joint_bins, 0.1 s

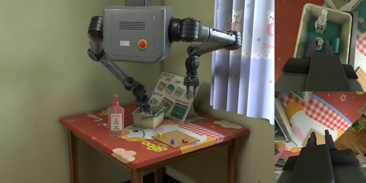R joints 77 37 -101 101 -74 -14 144, 440 -181 212, 0 0 -100, 15 -99 0, 29. L joints 59 30 -122 101 1 -66 117, 432 111 94, 66 0 -75, 1 -100 1, 26. Torso joints 570. Base. Camera -1818 -705 815, 90 35 -24, 37 -93 0

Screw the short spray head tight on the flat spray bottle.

128 129 128 128 128 128 128 80 115 132 158 127 95 133 133 98 128 128 128 128
